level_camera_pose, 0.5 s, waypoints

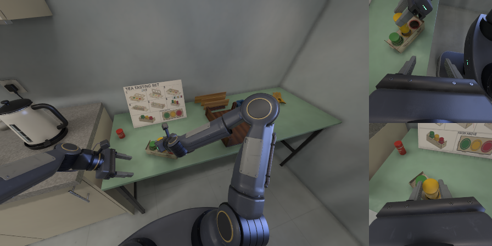R -134 551 443, -49 60 63, 79 0 61, 41. L -245 513 267, 62 74 25, 37 0 -93, 75. Camera 671, 0 69 73, 100 0 0
R466638361451560563579500561041 L439628317562574525537500407075

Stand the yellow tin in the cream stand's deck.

R467640361451560563579500561033
